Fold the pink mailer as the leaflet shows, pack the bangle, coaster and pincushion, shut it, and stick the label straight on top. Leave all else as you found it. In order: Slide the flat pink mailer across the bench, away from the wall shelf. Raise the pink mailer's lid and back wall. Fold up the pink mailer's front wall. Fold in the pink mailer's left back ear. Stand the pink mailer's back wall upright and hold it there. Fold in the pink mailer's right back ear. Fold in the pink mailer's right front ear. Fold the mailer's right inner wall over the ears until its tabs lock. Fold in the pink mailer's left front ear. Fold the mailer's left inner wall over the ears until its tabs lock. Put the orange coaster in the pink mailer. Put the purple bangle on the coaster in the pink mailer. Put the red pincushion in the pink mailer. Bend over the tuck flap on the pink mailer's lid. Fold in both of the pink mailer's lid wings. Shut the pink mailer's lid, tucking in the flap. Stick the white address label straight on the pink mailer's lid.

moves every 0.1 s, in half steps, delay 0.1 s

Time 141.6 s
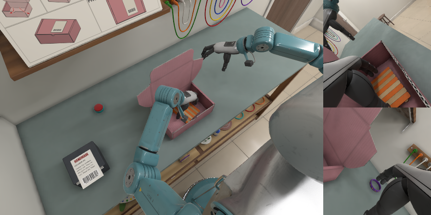C559 R555659406481598508415480548092t515493624i521601626m504600625e657627370 L527680357502600501429502430096t515511623i521400625m504398625e485656278

R423500570494518489500 L493412495502500500500
R421502570496518488500 L482422484502498500500e464464505
R423502570496518488500 L466440473502494500500e453468484
R425502569496518488500 L443460458504490497500e449486457
R430500565497516490500 L428474446505486495500
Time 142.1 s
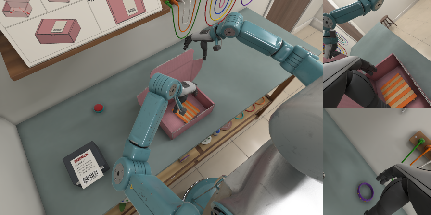C559 R536660424493600503422492562092t515493624i521601626m504600625e626631379 L521661353502600503431503428096t515513623i521395624m504394625e477647280

R443502553497514492500 L418482437505484493500
R457500540499510494500 L414484434507484493500
R479500523 L413484432507484495500
R493500507502502500500 L413484430505484495500
L414484434505484495500
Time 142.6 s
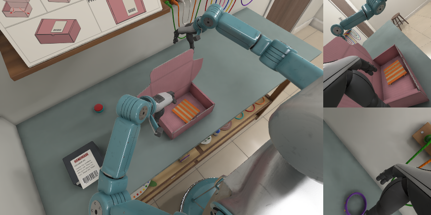C559 R525660434499600501427498568092t515493624i521601626m504600625e604625379 L500656337506599510442512419096t515513623i521395624m504394625e465648258

L418486437505484495500
L432488447504486497500
L450490463502490498500
L475494481
L491500493
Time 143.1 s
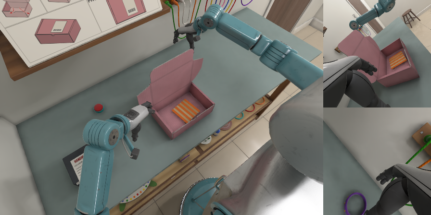C559 R525660434498600502427497569092t515493624i521601626m504600625e604626379 L483652323508599515453517414096t515513623i521395624m504394625e459645236

hold
hold
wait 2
R498526502
R498552502
R496574503
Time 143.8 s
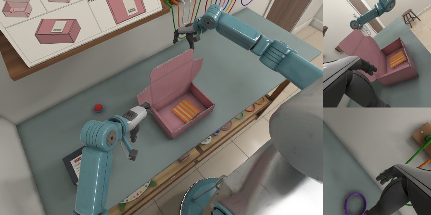C559 R525661434498600502427497569092t515493624i521601626m504600625e604626379 L482652323508599515453517414096t515513623i521395624m504394625e459645235

R497580505500502500500
R498574502
R498560500
R500546500
R500534500
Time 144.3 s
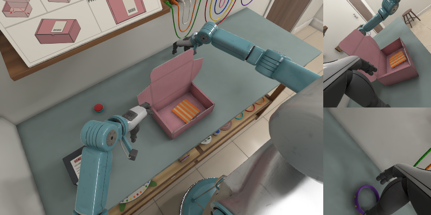C559 R525680435498600501428498569092t515493624i521601626m504600625e602633376 L482653323508599515453517414096t515513623i521395624m504394625e459645235

R500520500
hold
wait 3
Rt500503500i500498500m500498500
Rt500505500i500496500m500495500
hold
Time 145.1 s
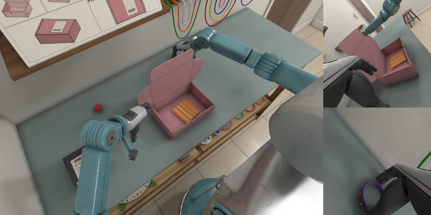C559 R525685435498600502428498569091t515494624i521600626m504600625e602635375 L482653323508599515453517414096t515513623i521395624m504394625e459645235

Rt500504500i500497500m500495500
Rt500504500i500497500m500495500
Rt500505500i500497500m500495500
Ri500497500m500495500
Rt500504500i500497500m500495500
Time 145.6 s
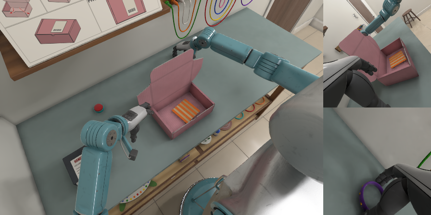C559 R525684435498600502428498569077t515501625i521594626m504592625e602635375 L482653323508599515453517414096t515513623i521395624m504394625e459645235

Rt500504500i500497500m500495500
Rt500504500i500497500m500495500
Rt500499500i500497500m500500499
Ri500497500m500501500
Ri500497500
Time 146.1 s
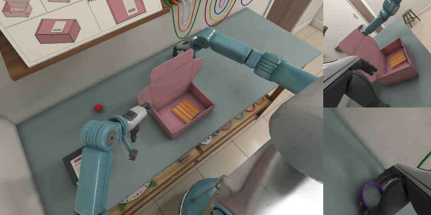C559 R525684435498600502428498569070t515503624i521589626m504588625e602635375 L482653323508599515453517414096t515513623i521395624m504394625e459645235

Ri500497500
Ri500497500
Rt500502500i500501500m500499500
Rt500508501i500498500m500498500
Rt500512501i500495500m500496500
Rt500512500i500493500
Ri500493500m500496500
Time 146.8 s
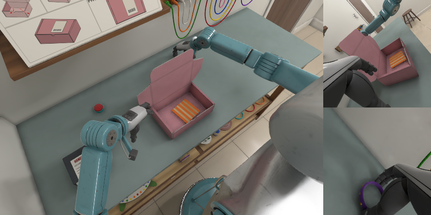C559 R525684435498600502428498569068t515505625i521588626m504588625e602635375 L482653323508599515453517414096t515513623i521395624m504394625e459645235

hold
Ri500493500m500495499
Rt501510500
hold
R500484500e503488508
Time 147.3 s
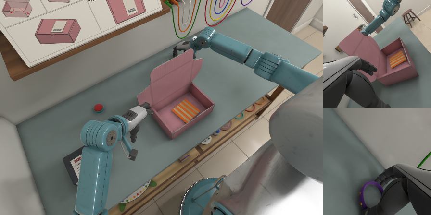C559 R525684435498600502428498569067t515505625i521587626m504588625e602635375 L482653323508599515453517414096t515513623i521395624m504394625e459645235

R500456500
R502426500
R502408498
R509410493498498498500
R522428483498494498500
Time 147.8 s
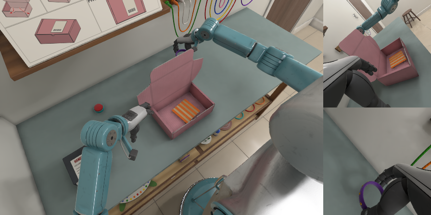C559 R525671435498600502428497569067t516505625i521587626m504587625e604630378 L482653323508599515453517414096t515513623i521395624m504394625e459645235

R540454470500490500500
R560474457500486500500
R577488444500482500500e604510503
R586496435498478500500
R589500429498476500500
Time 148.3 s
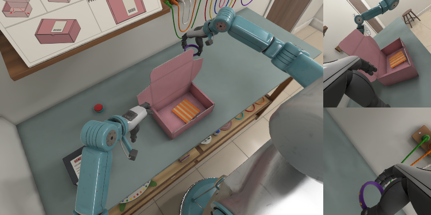C559 R537659426498600502421497562067t516505625i521587626m504587625e620629380 L482653323508599515453517414096t515513623i521395624m504394625e459645235

R588500427498476498500
R581500420498478498500
R572500411498478500500
R556500401498476500500
R540502395498476498500
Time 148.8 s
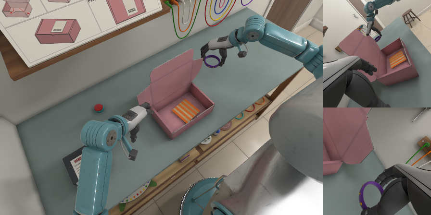C559 R558659406498600502411498545067t516505625i521587626m504587625e648628374 L482653323508599515453517414096t515513623i521395624m504394625e459645235

R515502397498476498500
R490502402498476500500
R461502413498476500500
R434502423498478500500e434530522
R415502431498478500500
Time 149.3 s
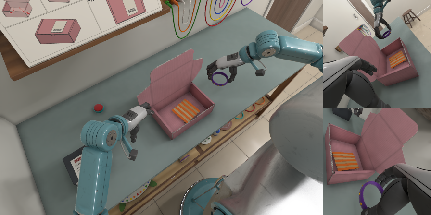C559 R560659380498600501403498525067t516505625i521587626m504587625e655627372 L482652323508599515453517414096t515513623i521395624m504394625e459645235

R406502435498478500500
R404502437498478500500
R405500441500478500500
R418500447500480500500
R435500457500484500500
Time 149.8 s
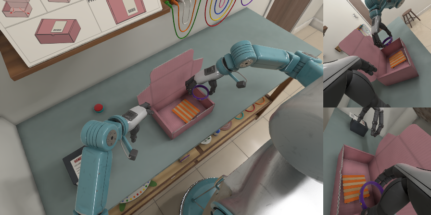C559 R536660363499600500400499505067t516505625i521587626m504587625e628636377 L482653323508599515453517414096t515513623i521395624m504394625e459645235

R460502471500490502500
R480500489500496502500
hold
hold
hold
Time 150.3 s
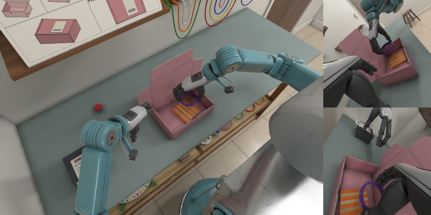C559 R527660357498600500400498497067t516505625i521587626m504587625e617637376 L482652323508599515453517414096t515513623i521395624m504394625e459645235

hold
R502522500t499510500i499493500m501497500
R502546498
R502566498
R502574500
R502568500
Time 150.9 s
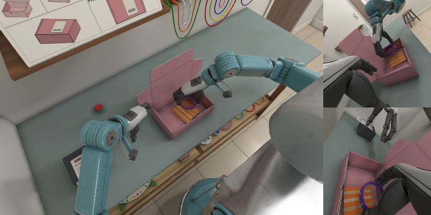C559 R527668357498600500400498497067t515505625i521587626m505588625e619641374 L482653323508599515453517414096t515513623i521395624m504394625e459645235

R500554500
R500538500
R500526500500500502500
hold
R500504500
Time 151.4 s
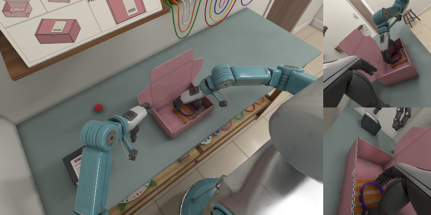C559 R527681357498600500400498497067t515505625i521587626m505588625e622647371 L482653323508599515453517414096t515513623i521395624m504394625e459645235

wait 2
Rt501510500m500496500
Rt501505500i500496500m500498500 L486504502500494500500t500494501i500509501m500506500
Rt499500500i500499500m500499500 L460510506498482500500t500489501i500515501m500512500
Rt500499500i500501500m500501500 L434516516496470501500t500487501i500514500m500513500
Rt500499500i500502500m500502500 L415518528494462501500t500486501i500510500m500513501
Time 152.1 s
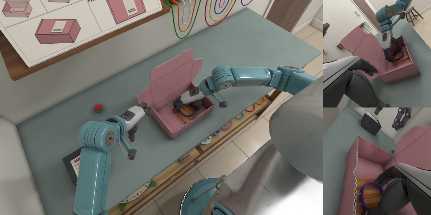C559 R527681357497600500400497497068t515504625i521587626m504588625e622647371 L479653324507599515457516411091t515507624i521403626m504399625e459644234

Rt500498500i500503500m500503500 L409518543494458501500t500494500m500505500
Rt500498500i500503500m500503500 L414512559494456499500t500494500m500505500
R500484500t500492500i500508500m500509500 L419508570494456501500i500503500m500501500
R500456500t500493500i500508500 L420506574492456501500t500490500i500507500m500503500
R500428502 L420506574494456501500t500498500i500501500m500501500
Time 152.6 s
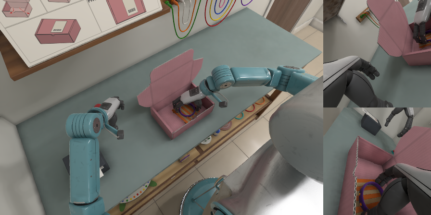C559 R527680357498600500400498497077t515501625i521592626m504593626e622647371 L457657336503599511492511401067t515495624i521413625m504411625e458643243

R503414504502502500500 L420506576494456501500t500501500i500498500m500502500
R512416510500504502500e499458524 L422506576494456503500m500501500
R527432518501506506500 L424506574494456503500
R547450534502510512500 L432506564494462503500i500499500
R569468547502512516500 L447504550496470503500
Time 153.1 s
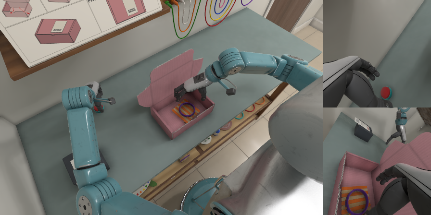C559 R530661359495600501400495500088t515495624i521598626m504598625e622638376 L436659354500600504531504405065t515493624i521414625m504413625e460637264

R583480555501516520500 L466502533498482502500
R591486560501518522500 L486500516500492502500
R592486562501518522500 L497498505
R592486562503518522500
R581488555503516520500
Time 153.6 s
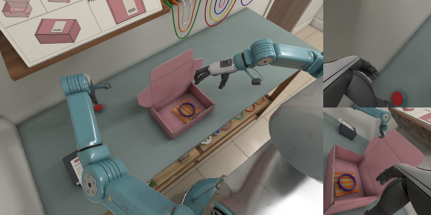C559 R550655373478597504403478514088t515495624i521598626m504598625e654630371 L428660362499600502545503411065t515494624i521413625m504413625e463632274

R563492544502512516500
R540494529501508510500
hold
hold
hold
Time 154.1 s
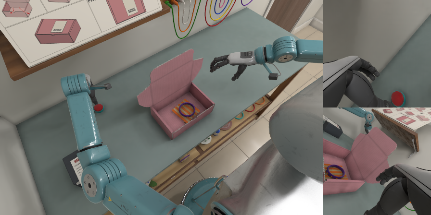C559 R563652382467594509409466522088t515495624i521598626m504598625e673614362 L428660362499600502545503411065t515494624i521413625m504413625e463632274

hold
L498524500
L496550499
L496572499
L496580501
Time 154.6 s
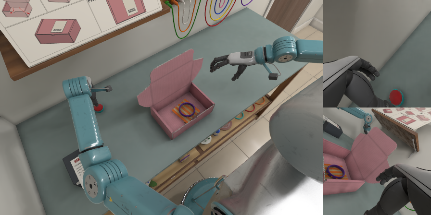C559 R563653382467594508409466522088t515495624i521598626m504598625e673614362 L428665362499600502545503411065t515494624i521413625m504413625e463634273

L498574500498498500500
L498560500
L500544500500500500500
L500534500
L500518500
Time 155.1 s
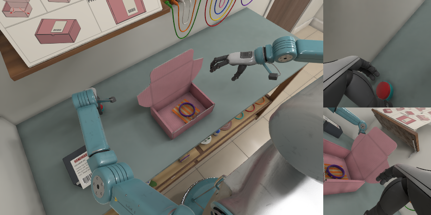C559 R563653382467594508409466522088t515495624i521598626m504598625e673614362 L427682362499600501545502411065t515494624i521413625m504413625e467640273

L500506500
hold
hold
Lt500495500i500505500m500505500
hold
Lt500495500m500505500
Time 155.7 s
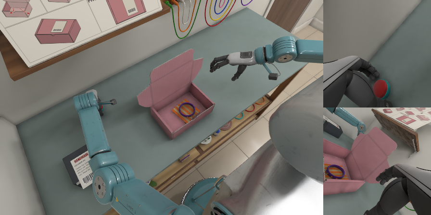C559 R563653382467594508409466522088t515495624i521598626m504598625e673614362 L427684362499600502545502411061t515492624i521415625m504415625e467641273

Lt500495500i500505500m500505500
Lt500496500i500505500m500505500
Lt500496500i500505500m500505500
Lt500496500i500505500m500505500
Lt500496500i500505500m500505500
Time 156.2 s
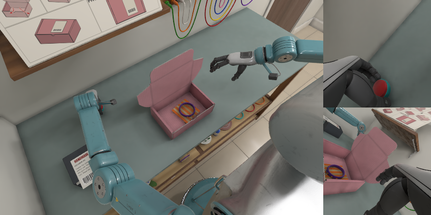C559 R563653382467594508409466522088t515495624i521598626m504598625e673614362 L427684362499600502545502411048t515485624i521423626m504423625e467641273

Lt500496500i500505500m500505500
Lt500496500i500505500m500505500
Lt500501500i500506500m500501500
Lt500496499i500502499m500501499
Lt501491499i500504499m500502499
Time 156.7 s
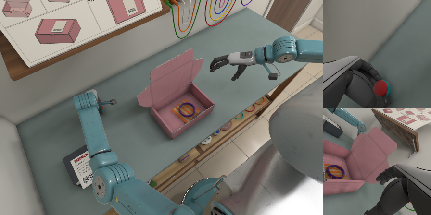C559 R563653382467594508409466522088t515495624i521598626m504598625e673614362 L427684362499600502545502411041t515484625i521429626m504427626e467641273

Lt501484497i500506498m500504498
Lt501486498m500504499
Lt501486498i500509498m500505499
hold
hold
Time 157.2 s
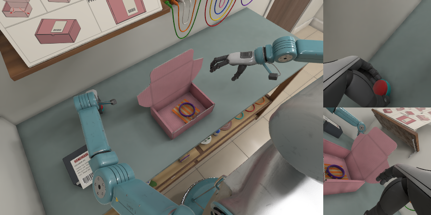C559 R563653382467594508409466522088t515495624i521598626m504598625e673614362 L427684362499600502545502411038t515481624i521428625m504427625e467641273

L500472500
L500440500
L500414500
L504408497
L516420488500504500500
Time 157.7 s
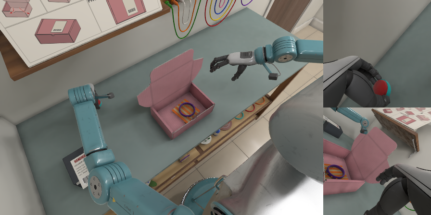C559 R563653382467594508409466522088t515495624i521598626m504598625e673614362 L427671361499600502545502411038t515481624i522428625m504428625e465638273

L529440478500506500500
L547466463500508500500
L566482452500512498500
L580494440500514498500
L588498435500516498500e492530432
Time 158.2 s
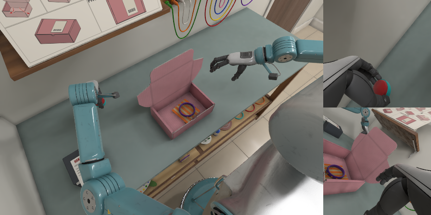C559 R563653382467594508409466522088t515495624i521598626m504598625e673614362 L439660353499600502538503408038t515481624i522428625m504428625e462639266

L591502432498516498500e492524432
L591502432498516498500e497522438
L591502432500518498500
L592500434500518498500
L595500442498518498500
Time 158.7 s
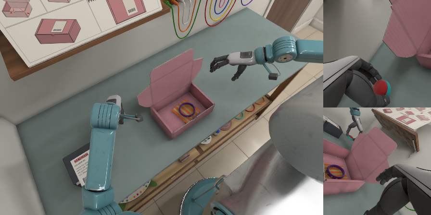C559 R563653382467594508409466522088t515495624i521598626m504598625e673614362 L462659335499600503524503403038t515481624i522428625m504428625e461646249

L598500454498518498500
L602504477500518498500
L601504502500518498500
L599506530500518498500
L596506553500518500500
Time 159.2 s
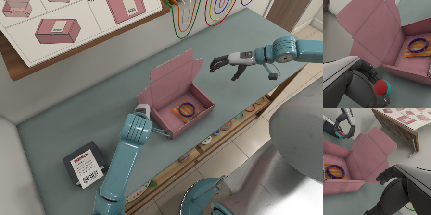C559 R563653382467594508409466522088t515495624i521598626m504598625e673614362 L488660329500600503509503400038t515481624i522428625m504428625e463650246

L592506564500518500500
L584506563500516498500
L568504553500512498500
L550504539500510500500
L527502520
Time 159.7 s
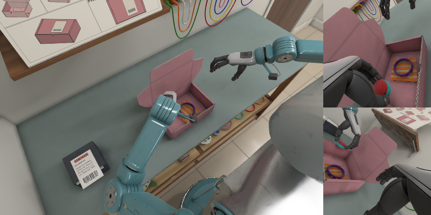C559 R563653382467594508409466522088t515495624i521598626m504598625e673615362 L509661343500600502496502400038t515481624i522428625m504428625e473653266

hold
hold
hold
L500522500
L500546500
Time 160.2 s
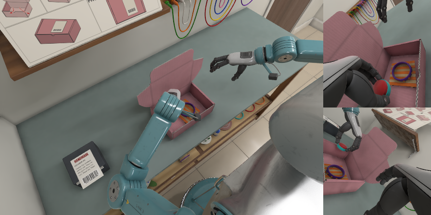C559 R563653382467594508409466522088t515495624i521598626m504598625e673614362 L511662345500600502494502400038t515481624i522428625m504428625e474653269

L498566500
L498572500502500500500
L500566500
L500554500
L500538500
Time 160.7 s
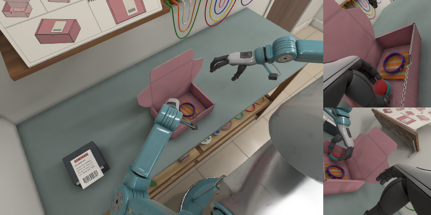C559 R563653382467594508409466522088t515495624i521598626m504598625e673614362 L511678345500600503494503400038t515481624i522428625m504428625e476659262

L500526500
L500514500
hold
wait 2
Lt500493499i499504499m500503499
Lt501500500i500501500m500501500
